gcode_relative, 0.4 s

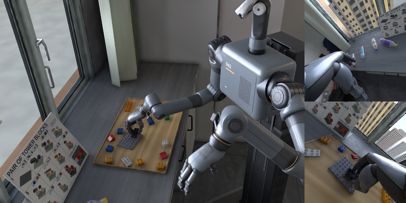R 469 -389 65, 2 0 -100, 80 -60 1, 25, tips 17 25 123, 25 67 124, 6 67 125, -14 42 57. L 511 326 424, 0 0 -100, -100 0 0, 96, tips 17 13 122, 29 -106 123, 6 -107 125, -18 -107 121. Base. Camera 899 954 1240, -31 -76 -58, -91 42 -7

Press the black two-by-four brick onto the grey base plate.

T1 G91 G1 X3.2 Y-13.0 Z-8.3 A0.1 B0.0 C-10.9 S10.3
